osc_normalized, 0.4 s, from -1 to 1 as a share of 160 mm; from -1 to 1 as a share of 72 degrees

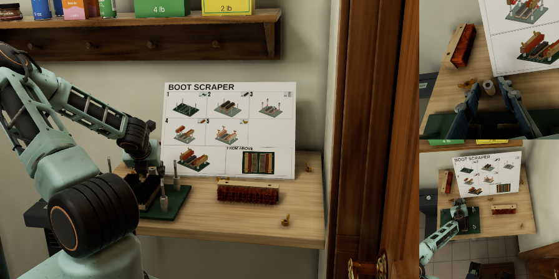R 559 345 851, 62 36 -70, 50 -86 0, 41. Base. Camera -380 -496 1414, 78 52 -35, 54 -84 -5

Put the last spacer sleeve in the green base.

[0.003, 0.001, -0.003, 0.000, 0.000, 0.000, 0.89, 0.000, 0.000, 0.000]
